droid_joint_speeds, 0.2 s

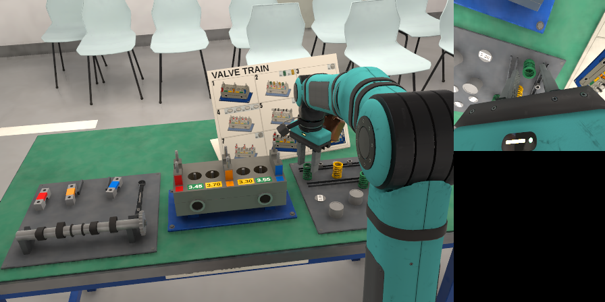R joints -3 7 105 0 68 57, 710 29 834, 0 0 -100, 81 58 0, 42. Camera -269 224 1500, 85 3 -53, 0 -100 -5

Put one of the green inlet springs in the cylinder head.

[0.00, 0.00, 0.00, 0.00, 0.00, 0.00, 0.99]
